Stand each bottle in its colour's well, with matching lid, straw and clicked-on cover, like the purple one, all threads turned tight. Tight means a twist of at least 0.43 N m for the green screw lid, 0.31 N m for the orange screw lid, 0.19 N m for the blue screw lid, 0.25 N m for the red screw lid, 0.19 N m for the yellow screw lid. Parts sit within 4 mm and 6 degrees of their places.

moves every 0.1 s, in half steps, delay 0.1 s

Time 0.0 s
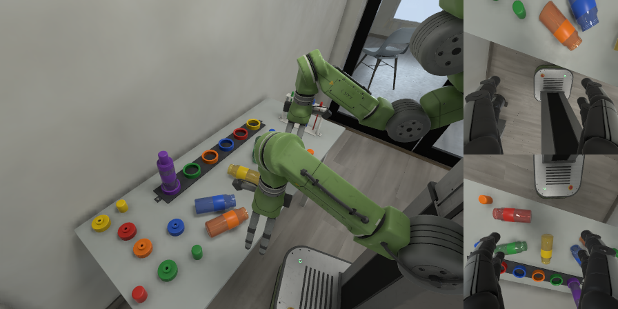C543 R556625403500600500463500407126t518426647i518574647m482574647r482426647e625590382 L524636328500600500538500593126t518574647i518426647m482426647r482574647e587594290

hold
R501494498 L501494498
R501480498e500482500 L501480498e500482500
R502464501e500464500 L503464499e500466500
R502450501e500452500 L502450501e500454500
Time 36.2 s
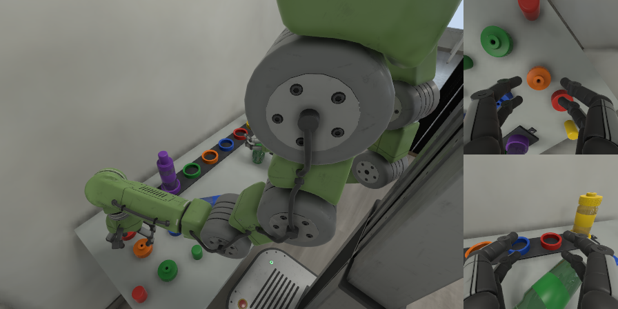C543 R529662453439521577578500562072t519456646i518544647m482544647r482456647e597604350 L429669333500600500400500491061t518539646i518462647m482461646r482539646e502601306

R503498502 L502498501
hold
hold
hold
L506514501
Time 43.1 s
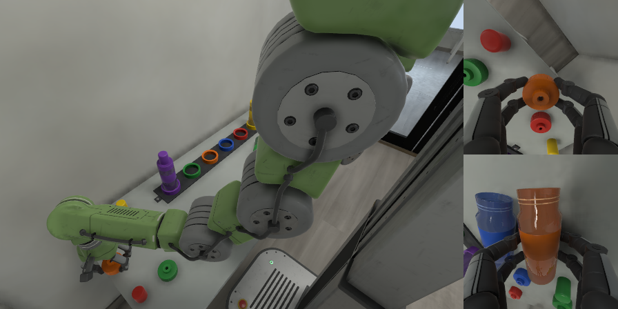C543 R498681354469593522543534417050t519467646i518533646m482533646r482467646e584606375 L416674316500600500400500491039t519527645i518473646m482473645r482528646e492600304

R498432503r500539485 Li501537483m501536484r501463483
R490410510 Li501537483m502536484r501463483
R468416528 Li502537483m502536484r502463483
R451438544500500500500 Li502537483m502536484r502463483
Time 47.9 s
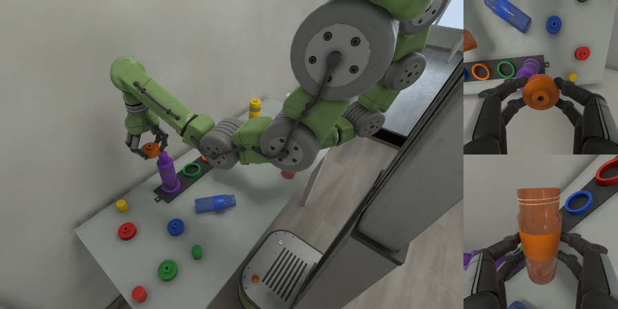C543 R497657421434552554574556537049t519467646i518533646m482533646r482467646e611605405 L437626391500600499429500430039t519527645i518473646m482473645r482528646e499586352

R474504534560478490500 L555498599502468501500i503537484m503536484r503463483
R469506531560480490500 L560498595502468501500i503537484m503536484r503463483
R462508532561484488500 L566498591502470501500i503537484m503536484r503463483
R460510535557488488500 L573498586503470499500i503537484m503536484r503463483
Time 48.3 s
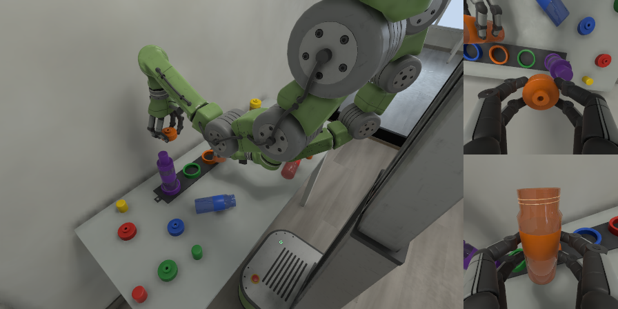C543 R491657429427532561568526568049t519467646i518533646m482533646r482467646e607606404 L448626412500600499447499416039t519527645i518473646m482473645r482528646e502586361

R456508538539492492500 L579496580501470498500i503537484m503536484r503463483
R457508536520496497500 L584498576501470498500i503537484m503536484r503463483
R468504528 L587498569502470501500i503537484m503536484r503463483
R481500517 L583498560502472501500i503537484m503536484r503463483
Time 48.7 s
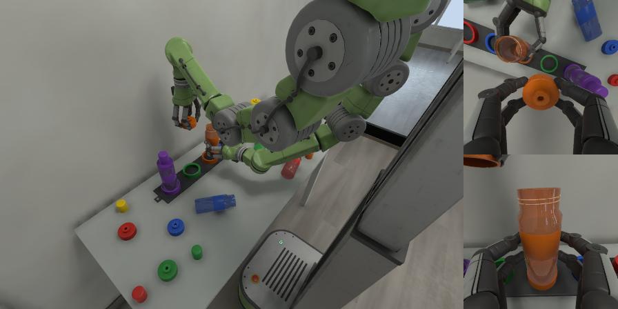C543 R482659437425518563564500576049t519467646i518533646m482533646r482467646e595607402 L464626430500600499466500406039t519527645i518473646m482473645r482528646e507586370

R493498508 L566498541500478500500i503537484m503536484r503463483
L544498524501486498500i503537484m503536484r503463483
L522498510i503537484m503536484r503463483
Li503537484m503536484r503463483
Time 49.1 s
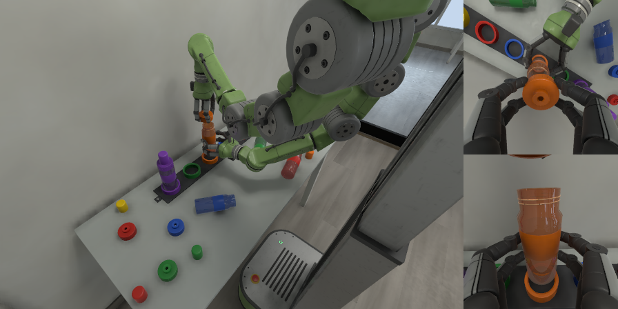C543 R479659440425517563564500576049t519467646i518533646m482533646r482467646e592607402 L478626440500600499482499402039t519527645i518473646m482473645r482528646e513586374

Li503537484m503536484r503463483
Li503537484m503536484r503463483
Li503537484m503536484r503463483
Li503537484m503536484r503463483
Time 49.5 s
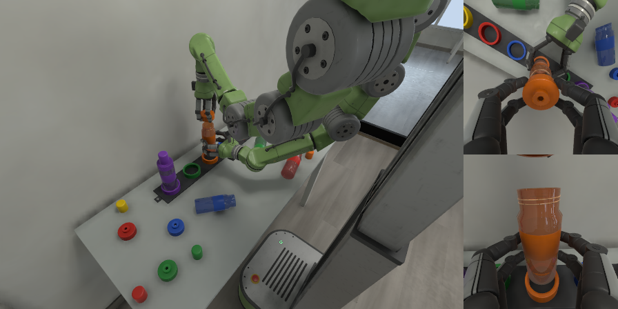C543 R479659439425517563564500576049t519467646i518533646m482533646r482467646e592607402 L479626440500600500482500402039t519527645i518473646m482473645r482528646e513586375

Li503537484m503536484r503463483
L502498497t498475491i503537484m503536484r503463483
Li503537484m503536484r503463483
Lt499475491i503537484m503536484r503463483
Li503537484m503536484r503463483
Li503537484m503536484r503463483
R501502498 L501502498500492500500i503537484m503536484r503463483
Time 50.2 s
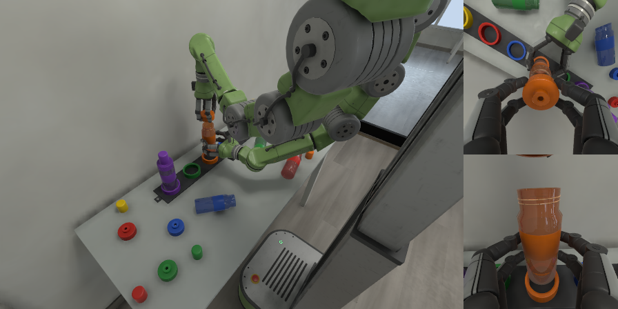C543 R479659439425517563564500576049t519467646i518533646m482533646r482467646e592607402 L479626440500600500482500402039t518528645i518473646m482473645r482528646e513586374

R501508498 L503508499500478500500i503537484m503536484r503463483
R501516498 L503520499499456502500i503537484m503536484r503463483
R500524500499500497500 L503532499499434502500i503537484m503536484r503463483
R501528498 L503542499500418500500i503537484m503536484r503463483
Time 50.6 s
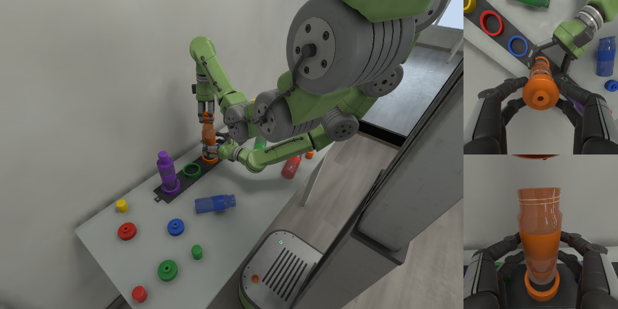C543 R479662439425517564565500576049t519467646i518533646m482533646r482467646e591607402 L479629440500600499505499400039t519528645i518473646m482473645r482528646e513587374

R501524498 L501544498502410501500i503537484m503536484r503463483
R501524498 L501544498502408501500i503537484m503536484r503463483
R503524499 L503542499502410501500i503537484m503536484r503463483
R501522498 L503536499500424500500i503537484m503536484r503463483
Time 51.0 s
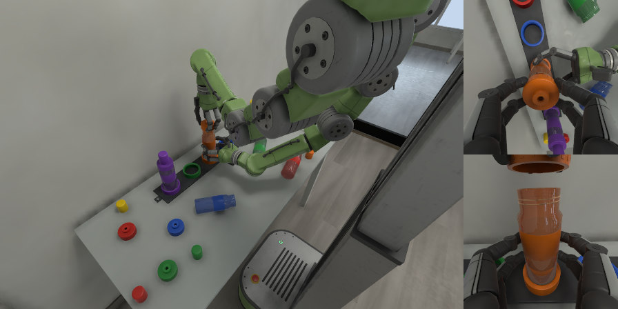C543 R479667440425518563565500576049t519467646i518533646m482533646r482467646e586607402 L479639440500600500564500423039t519528645i518473646m482473645r482528646e514590373

R503518499 L502526497500446500500i503537484m503536484r503463483
R501508498 L501512498502470501500i503537484m503536484r503463483
Li503537484m503536484r503463483
Li503537484m503536484r503463483
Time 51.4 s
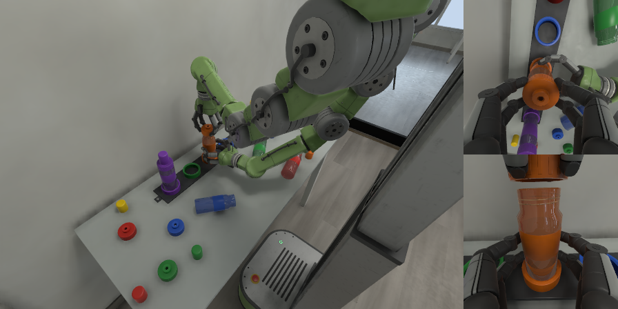C543 R479670439425518563565500576049t519468646i518533646m482533646r482467646e583606402 L479644440500600500586500449039t519528645i518473646m482473645r482528646e514591372

R503500499 Li503537484m503536484r503463483
Li503537484m503536484r503463483
L501500498i503537484m503536484r503463483
L500504496i503537484m503536484r503463483
L500510496i503537484m503536484r503463483
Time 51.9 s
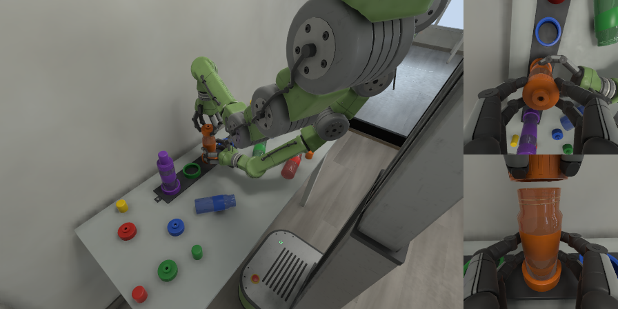C543 R479670439425518563565500576049t519468646i518533646m482533646r482467646e583606402 L479644440500600500586500449039t519528645i518473646m482473645r482528646e514591372

L499514497i503537484m503536484r503463483
L501518498i503537484m503536484r503463483
L501520498i503537484m503536484r503463483
Rt499526492i500460484m500460484r500540484 L502522497497528501500i503537484m503536484r503463483
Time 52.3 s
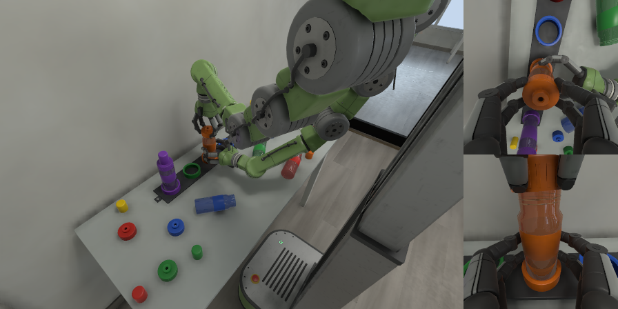C543 R479670439425518563564500576049t519468646i518533646m482533646r482467646e583606402 L479647440500600500586500449039t519528645i518473646m482473645r482528646e514592372

L500508500499572502500i503537484m503536484r503463483
L501502498500604500500i503537484m503536484r503463483
L502502497500614500500i504537484m503536484r503463483
L499502497500614500500i504537484m504536484r503463483
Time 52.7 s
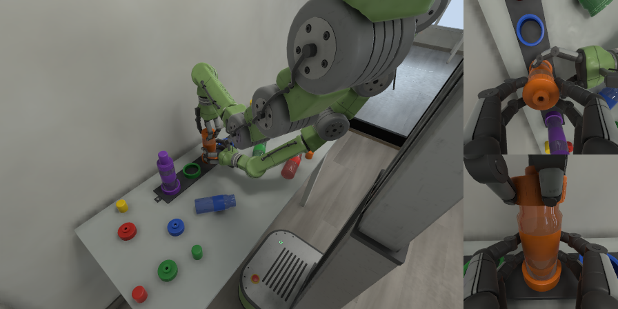C543 R479670439425519563565500576049t518467646i518533646m482533646r482467646e583606402 L479649440500600500547500412039t519528645i518473646m482473645r482528645e514592372

L499502497500614500500i504537484m504536484r503463483
L501502498500616500500i504537484m504536484r503463483
L501502498499616502500i504537484m504536484r503463483
L499502497499614502500i504537484m504536484r504463483
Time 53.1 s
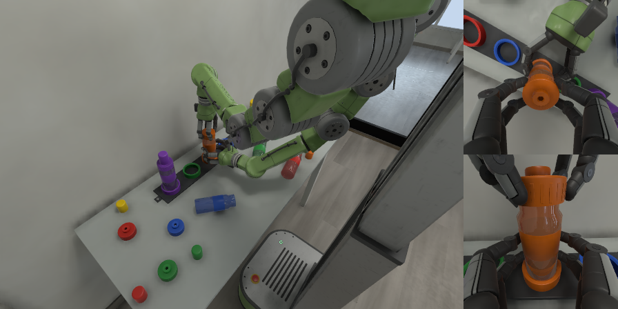C543 R479670439425519563565500576049t518467646i518533646m482533646r482467646e583606402 L479649440500600501478501403039t519528645i518473646m482473645r482527645e514592371

L499502497500614500500i504537484m504536484r504463483
L499502497500614500500i504537484m504536484r504463483
L499502497499616502500i504537484m504536484r504463483
L501502498499616502500i504537484m504536484r504463483
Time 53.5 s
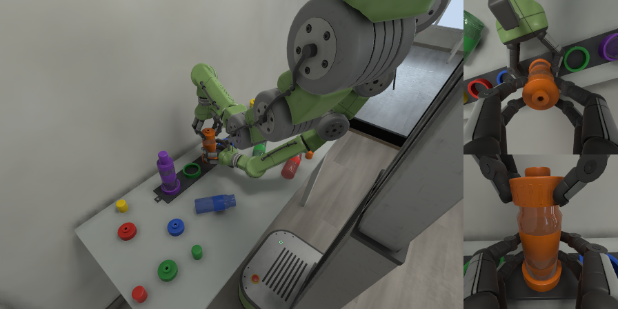C543 R479670439425519563565500576049t518467646i518533646m482533646r482467646e583606402 L479649440500600501414501450039t519528645i518472646m482473645r482527645e514591371

L501502498500614500500i504537484m504536484r504463483
L499502497500614500500i504537484m504536484r504463483
L499502497500616500500i504537484m504536484r504463483
L499502497499616502500i504537484m504536484r504463483
